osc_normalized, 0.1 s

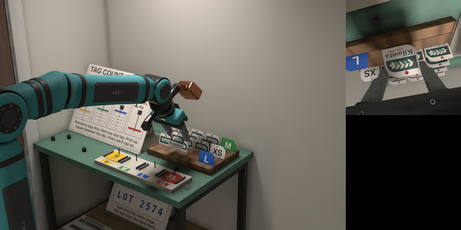R 674 109 98, 50 9 -86, -18 98 0, 60. Camera -355 -1072 786, 60 71 -37, 76 -65 -2

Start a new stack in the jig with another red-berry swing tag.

[-0.079, 0.038, -0.024, -0.021, 0.157, 0.000, -0.05]
